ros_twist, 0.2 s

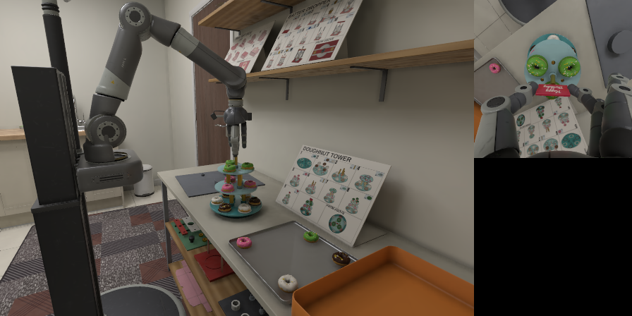R 535 -92 1033, 1 0 -100, 54 84 1, 55, tips 0 -40 176, 30 108 170, 0 38 178, -30 99 175. Base. Camera 52 -991 1246, 46 85 -24, 88 -48 0

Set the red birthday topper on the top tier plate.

twist: {linear: {x: 0.001, y: -0.001, z: -0.030}, angular: {x: 0.00, y: 0.00, z: 0.00}}
gripper: {position: 0.040}
thumb: {thumb_x: 0.000, thumb_y: 0.000, thumb_z: 0.000}
index: {index_x: 0.000, index_y: 0.000, index_z: 0.000}
middle: {middle_x: 0.000, middle_y: 0.000, middle_z: 0.000}
ring: {ring_x: 0.000, ring_y: 0.000, ring_z: 0.000}
cmd_vel: {linear: {x: 0.000, y: 0.000}, angular: {z: 0.00}}
